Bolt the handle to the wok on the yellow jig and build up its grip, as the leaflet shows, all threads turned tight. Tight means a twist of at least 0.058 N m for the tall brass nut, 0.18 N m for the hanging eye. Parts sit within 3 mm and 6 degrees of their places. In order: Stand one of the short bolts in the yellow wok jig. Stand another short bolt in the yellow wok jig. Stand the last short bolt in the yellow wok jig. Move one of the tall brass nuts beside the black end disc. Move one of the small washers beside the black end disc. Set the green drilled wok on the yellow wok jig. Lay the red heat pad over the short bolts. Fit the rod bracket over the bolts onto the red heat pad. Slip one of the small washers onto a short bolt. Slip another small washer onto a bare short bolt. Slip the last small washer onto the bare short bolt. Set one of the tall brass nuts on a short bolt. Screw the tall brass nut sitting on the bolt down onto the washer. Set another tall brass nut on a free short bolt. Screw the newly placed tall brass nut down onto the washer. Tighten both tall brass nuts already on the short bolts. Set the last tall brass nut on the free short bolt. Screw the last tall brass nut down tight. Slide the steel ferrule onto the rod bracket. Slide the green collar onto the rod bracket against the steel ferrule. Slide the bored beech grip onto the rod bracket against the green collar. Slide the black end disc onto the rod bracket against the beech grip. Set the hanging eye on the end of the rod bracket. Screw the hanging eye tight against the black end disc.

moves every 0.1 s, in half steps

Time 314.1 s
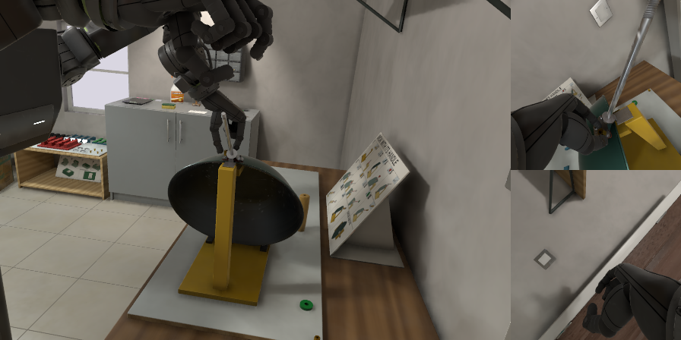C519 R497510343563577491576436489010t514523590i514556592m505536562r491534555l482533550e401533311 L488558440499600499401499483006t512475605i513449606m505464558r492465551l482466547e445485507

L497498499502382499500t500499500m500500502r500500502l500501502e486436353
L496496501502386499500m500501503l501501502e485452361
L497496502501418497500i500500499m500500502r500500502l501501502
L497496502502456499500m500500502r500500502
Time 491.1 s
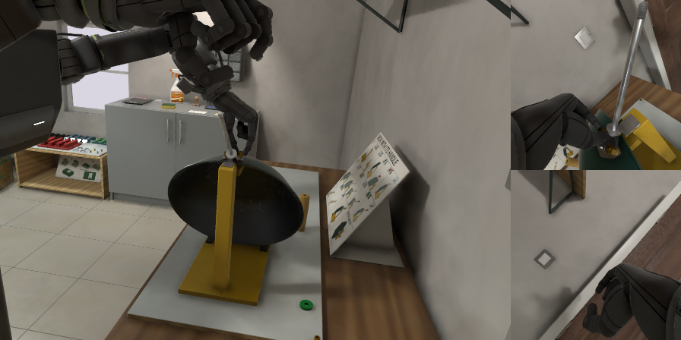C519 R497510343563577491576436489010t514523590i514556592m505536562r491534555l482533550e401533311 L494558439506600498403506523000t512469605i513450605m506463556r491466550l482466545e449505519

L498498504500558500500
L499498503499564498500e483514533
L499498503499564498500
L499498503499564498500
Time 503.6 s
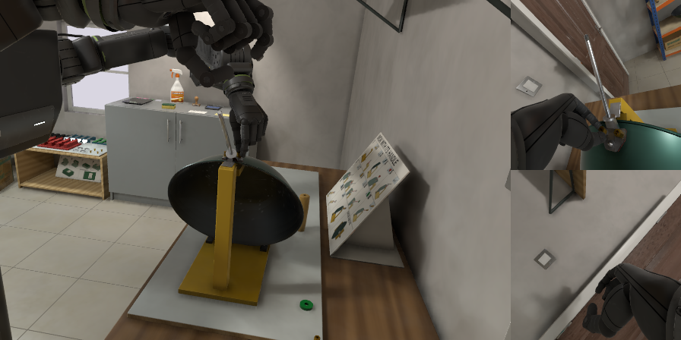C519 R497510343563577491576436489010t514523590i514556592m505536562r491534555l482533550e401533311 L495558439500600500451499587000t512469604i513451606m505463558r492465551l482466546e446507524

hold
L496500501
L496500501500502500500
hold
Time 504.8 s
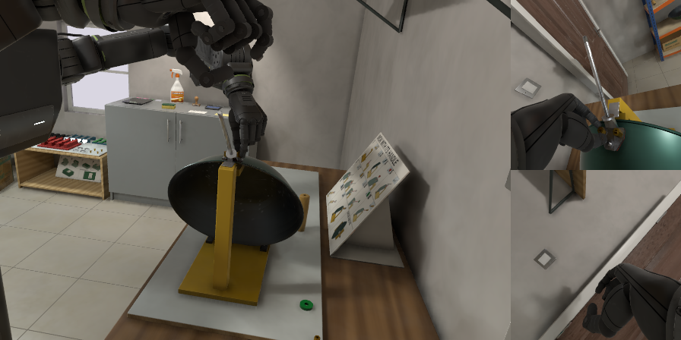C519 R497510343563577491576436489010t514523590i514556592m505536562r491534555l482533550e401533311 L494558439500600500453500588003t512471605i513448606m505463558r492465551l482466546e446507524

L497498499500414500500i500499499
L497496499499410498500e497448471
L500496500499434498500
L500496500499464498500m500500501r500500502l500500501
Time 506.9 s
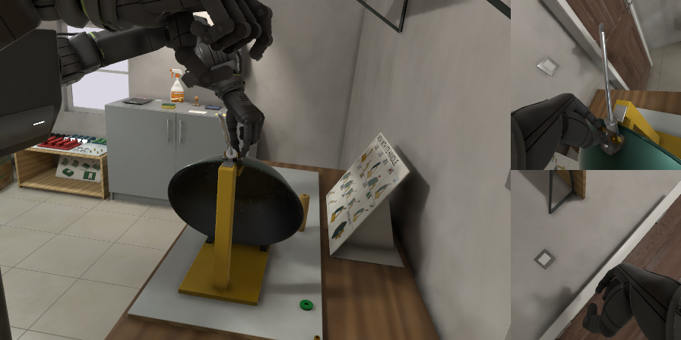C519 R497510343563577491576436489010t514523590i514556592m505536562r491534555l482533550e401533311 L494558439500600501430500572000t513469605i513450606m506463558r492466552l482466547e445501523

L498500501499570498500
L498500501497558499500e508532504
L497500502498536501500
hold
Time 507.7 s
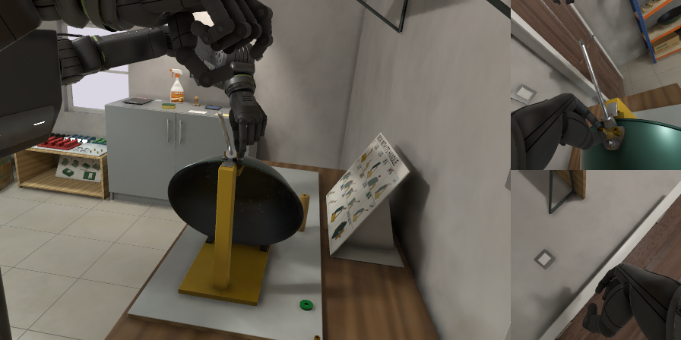C519 R497510343563577491576436489010t514523590i514556592m505536562r491534555l482533550e401533311 L494558439500600500460500592000t512469605i513450606m506463558r492465551l482466546e446507524

L498500501500496500500t500499500i500501500
L498498501t501500500i500499500
L498498501500488500500t501501500i500499500
L498498501502456499500t501502500i500498500
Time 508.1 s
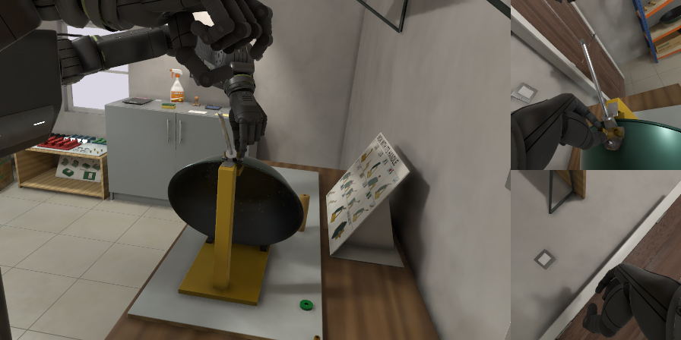C519 R497510343563577491576436489010t514523590i514556592m505536562r491534555l482533550e401533311 L494558439500600500457500590001t512470605i513449606m506463558r492465551l482466546e446506524

L497498502500420500500t500503500i499497500
L496496501500396500500t500503500
L496496501499386498500t500503500
L497496499499382498500i500500499m500500501r500500501l500500501e509446438
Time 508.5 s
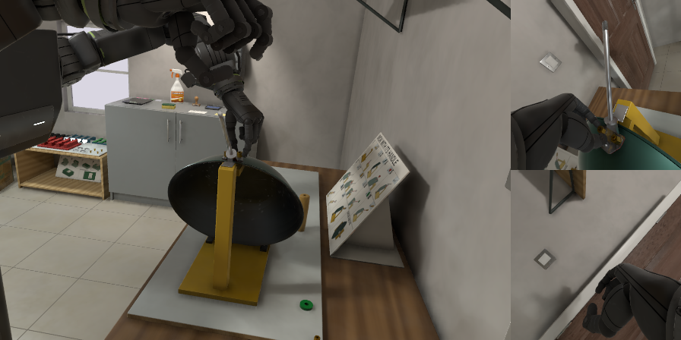C519 R497510343563577491576436489010t514523590i514556592m505536562r491534555l482533550e401533311 L494558440499600501423499564005t512473605i513446606m506463558r492465551l482466546e445498521

L500496500499386498500i500501500
L500498500501418497500i500501500m500500502r500500502
L498498501501456497500i500501500l500501502
Lm500500502r500500502l500501502
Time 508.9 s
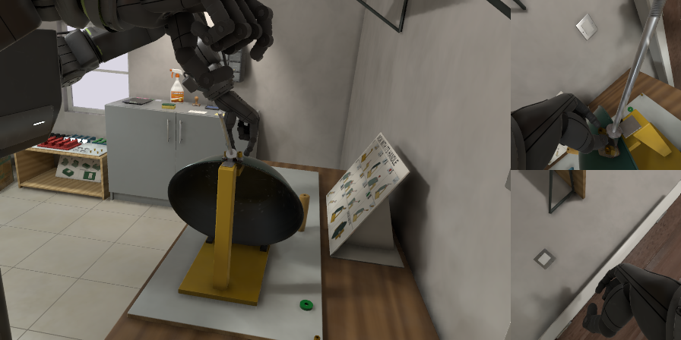C519 R497510342563577491576436489010t514523590i514556592m505536562r491534555l482533550e401533311 L494558439500600500401500511006t513474605i513447606m506463559r492466553l482466547e447492512

Lt500499500l500501502
Lm500500502
Lr500501501
L498500501t500493499i501505500
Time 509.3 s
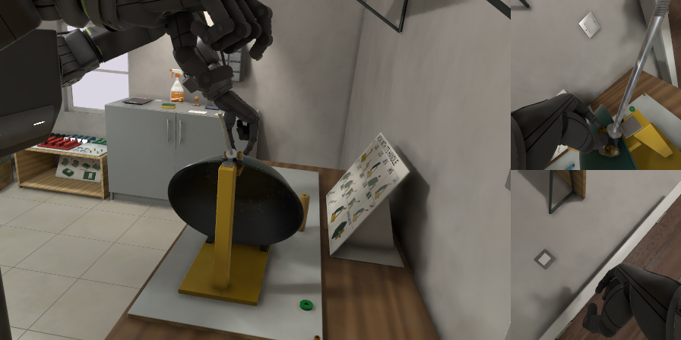C519 R497510343563577491576436489010t514523590i514556592m505536562r491534555l482533550e401533311 L494557440500600500400500508005t513473605i513448605m506463561r492466554l482467550e447492511

hold
L498502501t500494500i501505500
Lt500498499i500504499
L498502501500516500500t501496499i501506498m500500499r499499498l500500499
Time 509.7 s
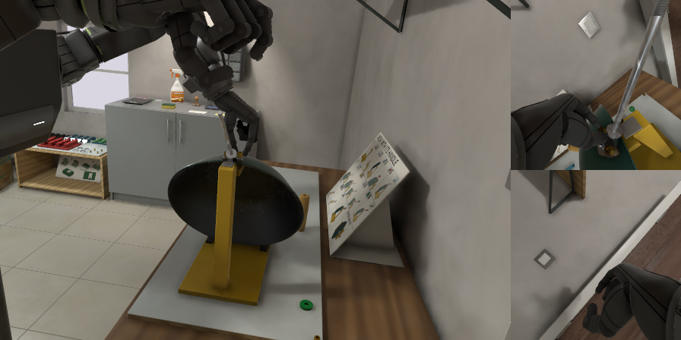C519 R497510343563577491576436489010t514523590i514556592m505536562r491534555l482533550e401533311 L494558439500600500400500508000t513469605i513450606m506463562r492466555l482467550e447492511

L498502501500544500500t501496498m500500497r500500498l500500498
L498502501500570500500i501504498r500500497e489522545
L498500504500586500500m500500497r500500498l501500498
L498500504500590500500
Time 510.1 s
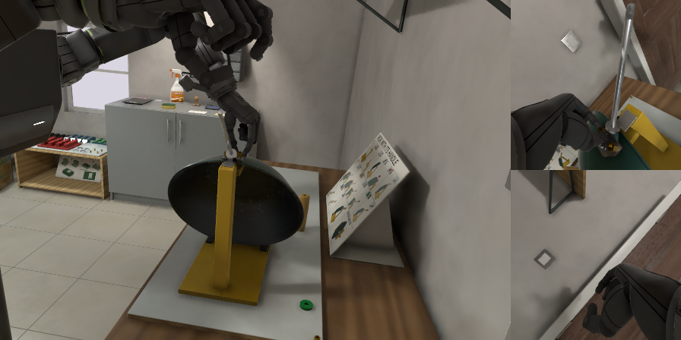C519 R497510343563577491576436489010t514523590i514556592m505536562r491534555l482533550e401533311 L494558439500600501406500534000t513469604i514450605m506463559r492466553l482467548e445495517

L499500503497592499500
L498498501497592499500
L498500501499592498500
L498498501499576498500
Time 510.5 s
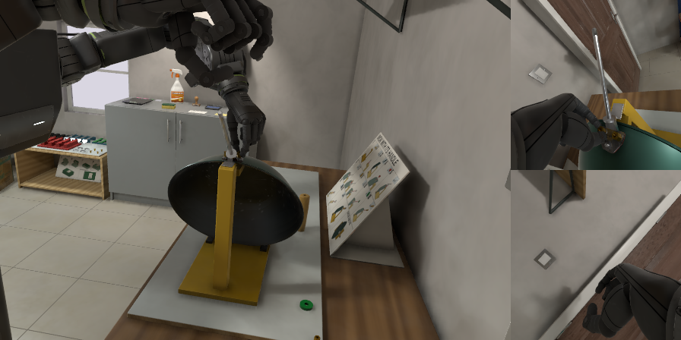C519 R497510343563577491576436489010t514523590i514556592m505536562r491534555l482533550e401533311 L494558439500600500441499581000t513469604i513450605m506463558r492466552l482467547e445502523

L498498501499548498500
hold
hold
L496500501500502500500
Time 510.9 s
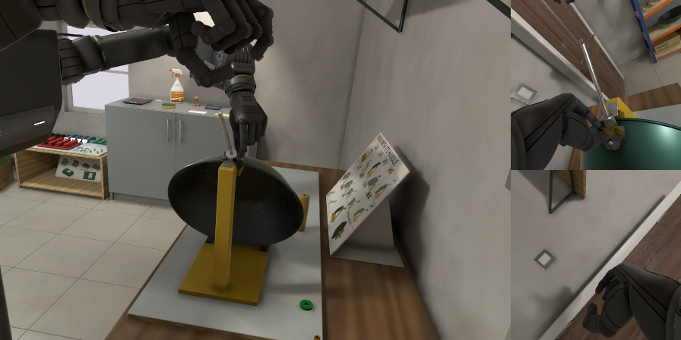C519 R497510343563577491576436489010t514523590i514556592m505536562r491534555l482533550e401533311 L495558439500600500460500591000t513469604i513450605m506463558r492466552l482467547e446506524

hold
hold
L498498501500498500500t499497499i500504499r500499499l500499499
Lt500499500i500501500r500500499l500500499e499490496
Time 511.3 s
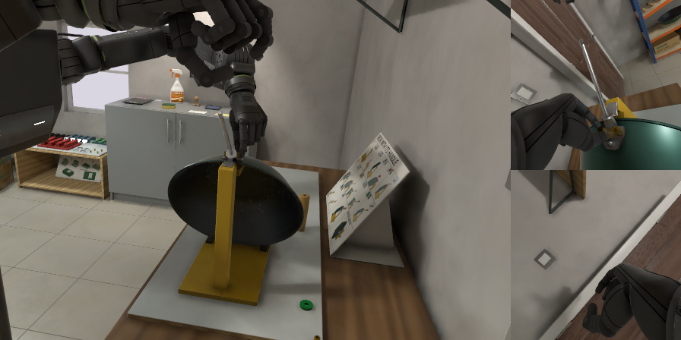C519 R497510343563577491576436489010t514523590i514556592m505536562r491534555l482533550e401533311 L494558439500600500460500592000t513469604i513450605m506463558r492466552l482467547e446507524

L497498499500496500500t500501500i500499500r500500501l500501500
L496498501500488500500t500501500i500499500r500500501l500501501
L497498502500456500500t500501500i500499500
L497498502500420500500
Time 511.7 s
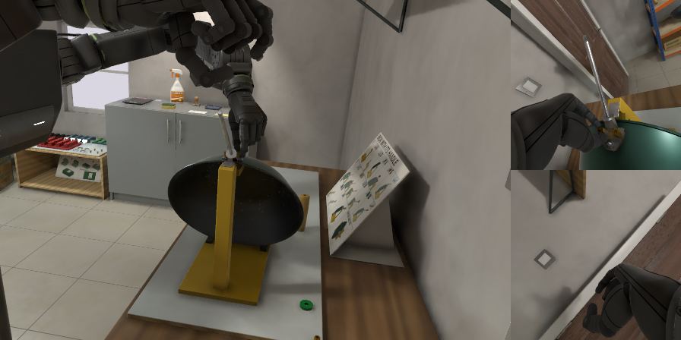C519 R497510343563577491576436489010t514523590i514556592m505536562r491534555l482533550e401533311 L494558439500600500452500588002t513471604i513449605m506463558r492466552l482468547e446504524

L497496502500396500500
L497496499499386498500
L498496501499382498500
L500498500501386497500e515456425
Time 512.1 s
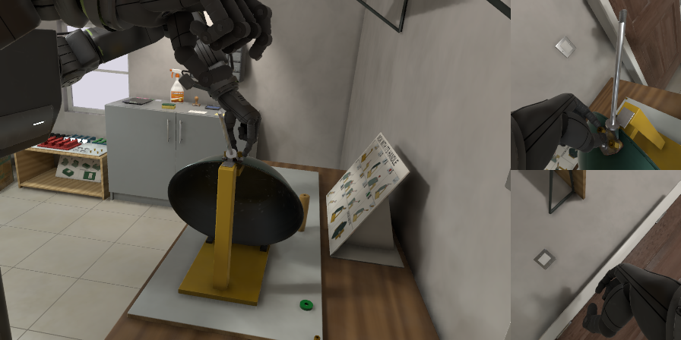C519 R497510343563577491576436489010t514523590i514556592m505536562r491534555l482533550e401533311 L494558440499600500410499543003t513471604i513448606m506463558r492466552l482467547e445494518

L500498500501418497500
L498498501501454497500
Lt500501500i500501500
L497498502500496500500t500502500m500500502r500500501l500500501
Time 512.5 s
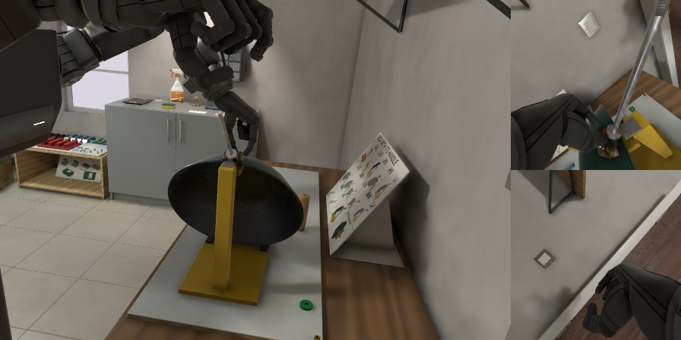C519 R497510343563577491576436489010t514523590i514556592m505536562r491534555l482533550e401533311 L494558439500600500400500507003t513471604i513448606m506463558r492466552l482467547e446490510

L498498504r500500502
Ll500500501
Li500499500m499500502r500500502l501500501
Lt500495500i500505500m499500503l500500502
L498500501
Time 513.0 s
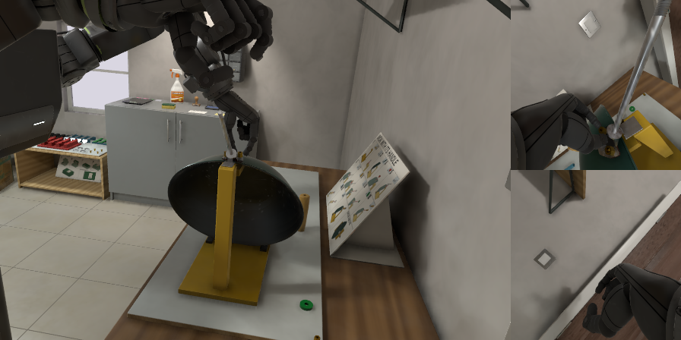C519 R497510343563577491576436489010t514523590i514556592m505536562r491534555l482533550e401533311 L494558440500600500400500508004t513473604i513449606m505463561r492466554l482468549e446490510

L497502502t500495500i501506500
Lt500497499i501504499
Lt501495498i501506498m500500498r500500499l501499499
L498500501m500500497r500500497l501500498
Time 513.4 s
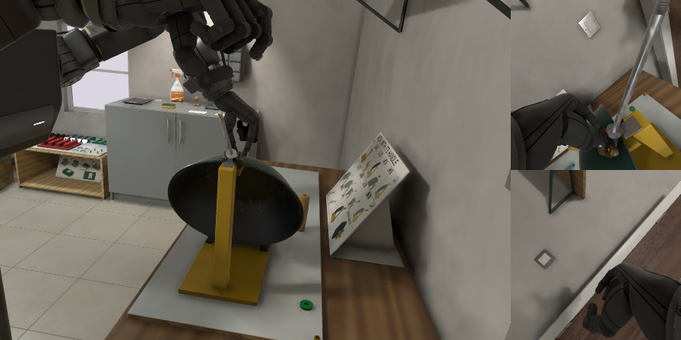C519 R497510343563577491576436489010t514523590i514556592m505536562r491534555l482533550e401533311 L494558440500600500400500508001t513471605i514451606m505463563r492466555l482467550e446490510

L498500501
Lm500500497l500500498
L497500502500516500500
L497502502500544500500
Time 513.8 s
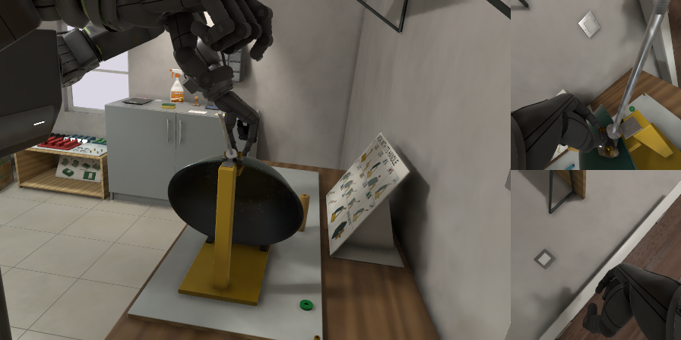C519 R497510343563577491576436489010t514523590i514556592m505536562r491534555l482533550e401533311 L494558439500600500400500510001t513471604i513452606m505463559r492466552l482467547e446490510

L498502501500572500500e491524547
L498500501500586500500r500499499l500499499
L498500501498592501500
L498500501497592499500
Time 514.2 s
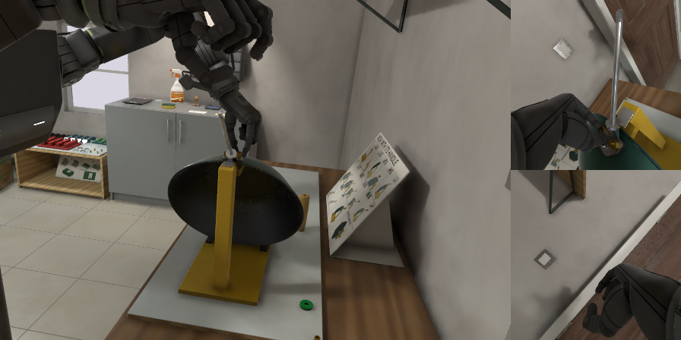C519 R497510343563577491576436489010t514523590i514556592m505536562r491534555l482533550e401533311 L494558440499600501414499552000t513470604i513451606m505463558r492465551l482466546e445494518

L498500501497592499500
L497500499499592498500
L496500501497576499500e512548511
L496500501497548499500
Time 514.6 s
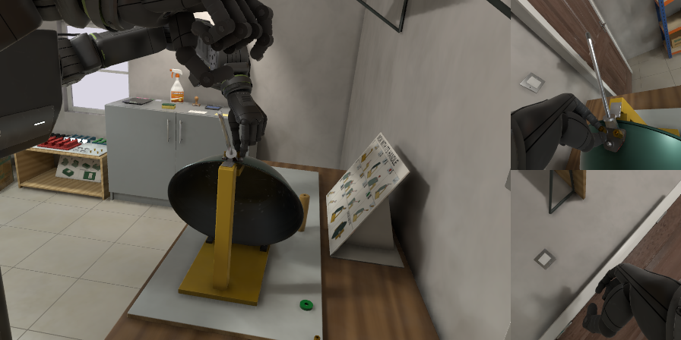C519 R497510343563577491576436489010t514523590i514556592m505536562r491534555l482533550e401533311 L495558439500600501447499585000t513470604i513451606m505463558r492465551l482466546e446503523

hold
hold
L496498501500502500500
hold
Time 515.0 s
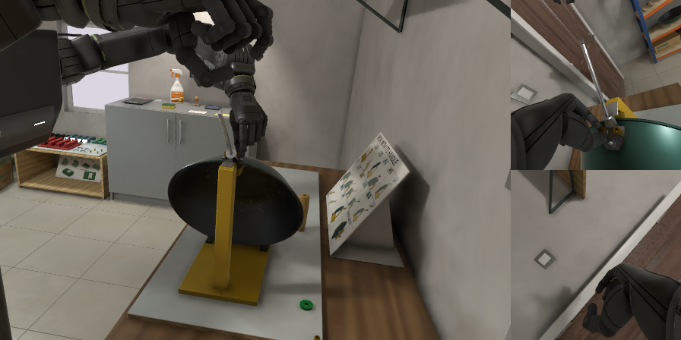C519 R497510343563577491576436489010t514523590i514556592m505536562r491534555l482533550e401533311 L495558439500600500460501591000t513469604i513451606m505463558r492465551l482466546e446504523

L496500501
Lt500498499i501504498
Lt500499500i500501500
L493498500501496502500t500501500i500499500
L493498500501494502500t500501500i500499500
L496496501500488500500t501502500i500498500
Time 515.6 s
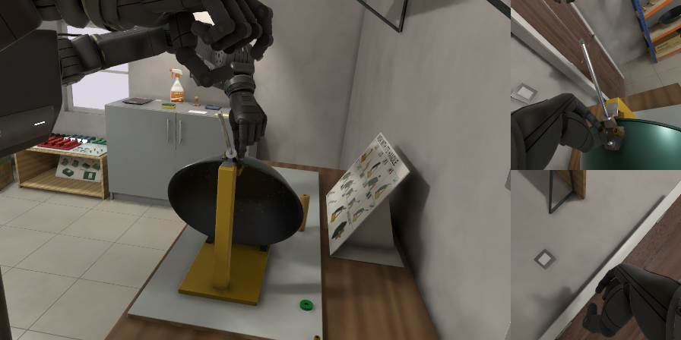C519 R497510343563577491576436489010t514523590i514556592m505536562r491534555l482533550e401533311 L494558439500600500459500591002t512471604i513449606m505463558r492465551l482466546e446504523

L496496501500466500500t501502500i500498500
L498496501500438500500
L496498501500420500500
L497498499499416498500t500499500
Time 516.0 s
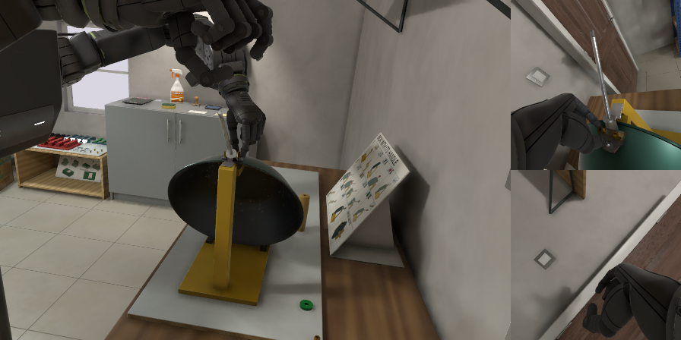C519 R497510343563577491576436489010t514523590i514556592m505536562r491534555l482533550e401533311 L494558439500600501434499576004t513473604i513448606m505463558r492465551l482466546e444498522

L498498501499438498500t499500500m500500501r500500501l500500501e496458472
hold
Lt500501500i500500499m500500502r500500502
Lm500500502l500500501
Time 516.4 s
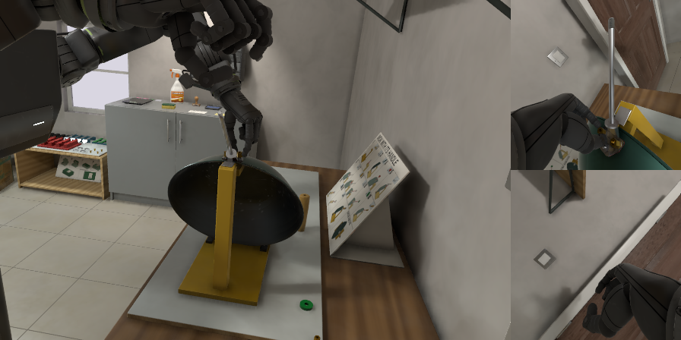C519 R497510343563577491576436489010t514523590i514556592m505536562r491534555l482533550e401533311 L494558439500600500417500555004t512473604i513448606m505463559r492465552l482466547e444493519

Ll500500501
Lm500500502r499500502l500500501
Lt500496500i500504500r500501502l501501502
Lr500501502
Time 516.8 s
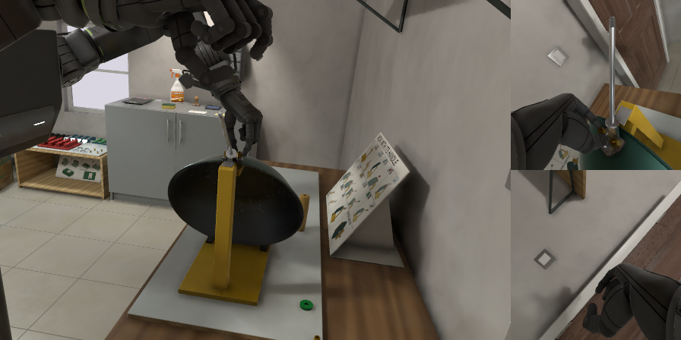C519 R497510343563577491576436489010t514523590i514556592m505536562r491534555l482533550e401533311 L494558439500600500417500555003t513472604i513449605m505463562r492466555l482467549e444493519

L497500499t500496500i500504500
Lt500499500i500501500
Lt501496499i501505499m500500499r500500499
L497500502i501505498m500500498r500500498l500500498
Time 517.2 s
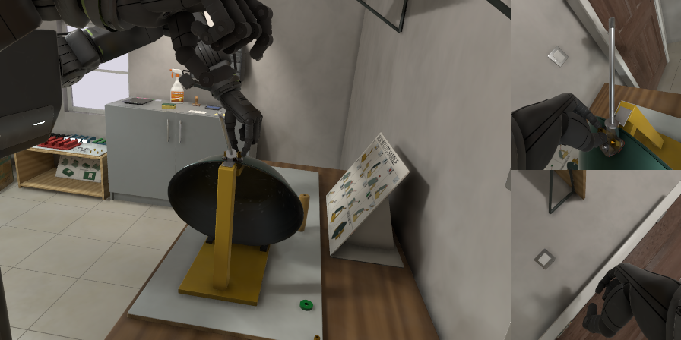C519 R497510343563577491576436489010t514523590i514556592m505536562r491534555l482533550e401533311 L494558439500600500417500555001t513470605i513451606m505463562r492466555l483467550e444493518

Lt500495498i501506498m500500497
Lr500500497l500500498
L497500502500510500500t500495499m500500497l500500498
L497500502500532500500
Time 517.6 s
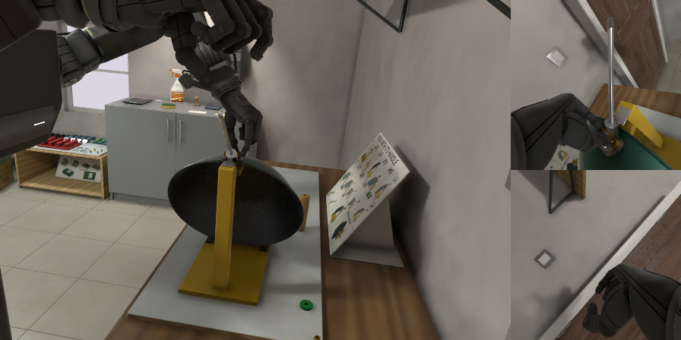C519 R497510343563577491576436489010t514523590i514556592m505536562r491534555l482533550e401533311 L494558439500600500418500558000t512470604i513451605m505463558r492466552l482467547e444493519

L498500501500550500500
L498500501500560500500
L498500501500564500500
L497500502500566500500
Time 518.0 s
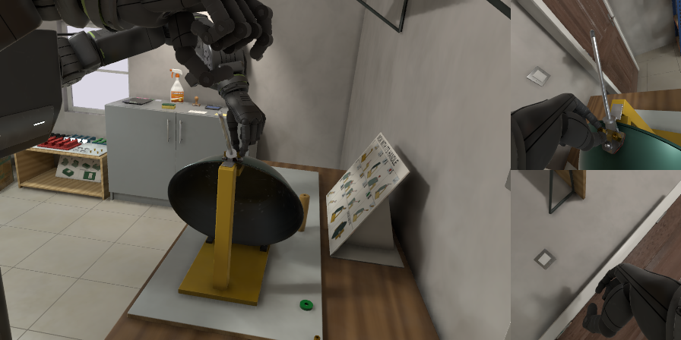C519 R497510343563577491576436489010t514523590i514556592m505536562r491534555l482533550e401533311 L494558439500600501443499582000t513470605i513451605m505463557r492466552l482467546e444499522

L497500502497556499500
hold
hold
L497500502500504500500
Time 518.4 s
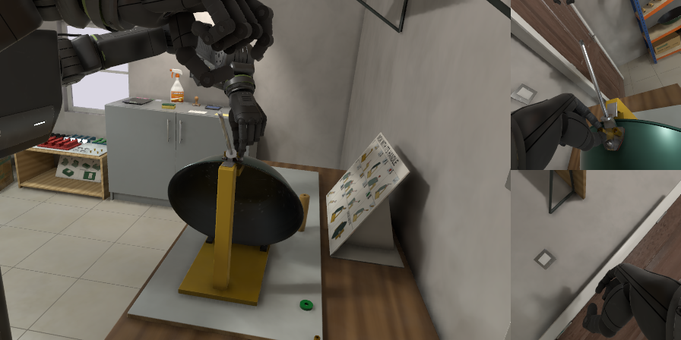C519 R497510343563577491576436489010t514523590i514556592m505536562r491534555l482533550e401533311 L494558439500600499460500591000t513470605i513451605m505463557r492466552l482467546e446504523

hold
hold
Lt501497499i501504499r500499499
L498498501500496500500t500499500i500501500r500500499e501492494
Lt500501500i500499500r500501500
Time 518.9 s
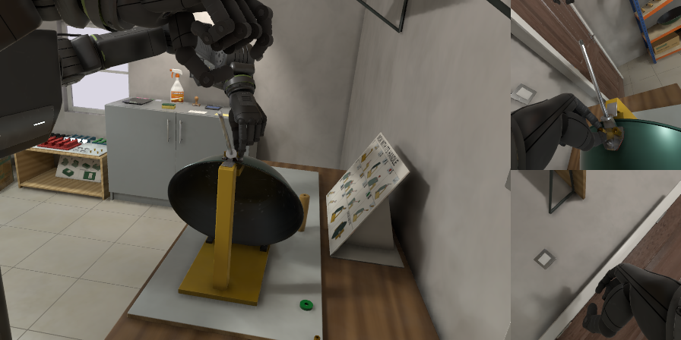C519 R497510343563577491576436489010t514523590i514556592m505536562r491534555l482533550e401533311 L494558439500600500459500591001t513470605i513450606m505463557r492466551l482467546e446504523

L498498501500488500500t500501500i500499500r500500501
L497498502502456499500t500502500i500498500
L497498502502420499500t500502500
L496498501500396500500e491436468
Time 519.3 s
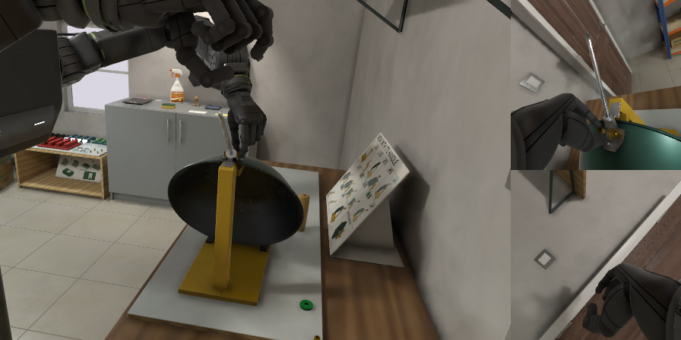C519 R497510343563577491576436489010t514523590i514556592m505536562r491534555l482533550e401533311 L494558440499600501441499581004t513472605i513448606m505463557r492466552l482467546e445499522

L496496501499386498500
L497496499499382498500i499500499
L500496500499386498500
L500498500498418497500
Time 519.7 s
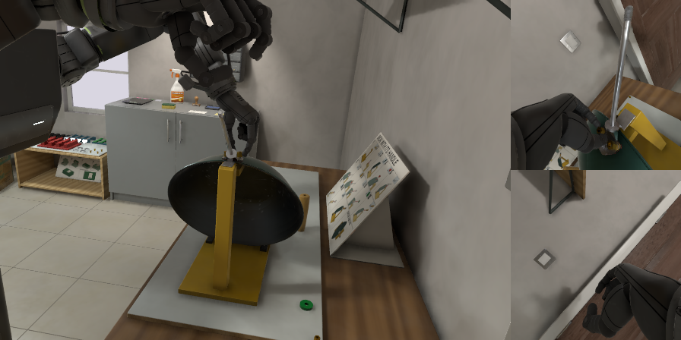C519 R497510343563577491576436489010t514523590i514556592m505536562r491534555l482533550e401533311 L494558439499600501406499535005t513473605i513447605m505463557r492466552l482467546e445490514

L498498501501454497500
Lt500501500m500500502r500500501l500500501
L498498504500496500500m500501503r500500502
Lm500501503l500500501
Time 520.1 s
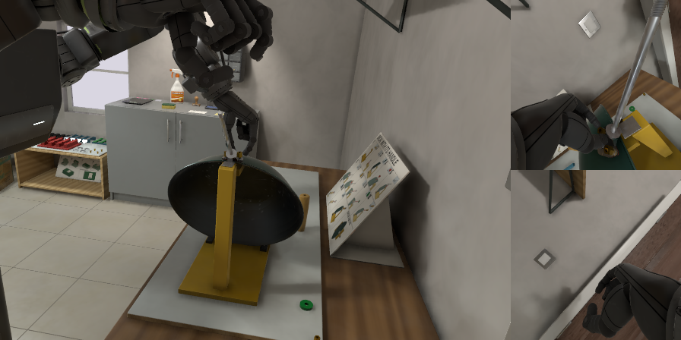C519 R497510343563577491576436489010t514523590i514556592m505536562r491534555l482533550e401533311 L494558439500600500400500507005t513473605i513448605m505463559r492466553l482467547e446489509

Lm500500503l500500501
Lt500494500i500503501r500500502l500500503
L498500501
Lt500494500i500505500m500500501
